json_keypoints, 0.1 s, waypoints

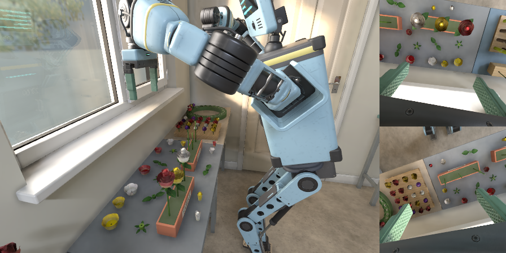R 362 -54 508, 0 0 -100, 0 100 0, 110. L 448 420 466, 1 1 -100, 0 100 1, 110. Base. Camera 116 924 590, 32 -86 -39, -94 -34 -3
{"right": {"points": [361.5, -53.6, 628.3, 361.8, -118.6, 508.3, 361.7, 11.4, 508.3]}, "left": {"points": [446.9, 419.5, 585.9, 447.7, 485.1, 466.3, 447.6, 355.1, 465.5]}, "base": [0.0, 0.0, 0.000]}

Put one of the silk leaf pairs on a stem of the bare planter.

{"right": {"points": [362.1, -53.2, 628.2, 362.2, -118.2, 508.3, 362.2, 11.8, 508.2]}, "left": {"points": [447.3, 419.2, 585.9, 448.4, 485.3, 466.5, 448.3, 355.3, 465.3]}, "base": [15.9, -10.5, 0.023]}
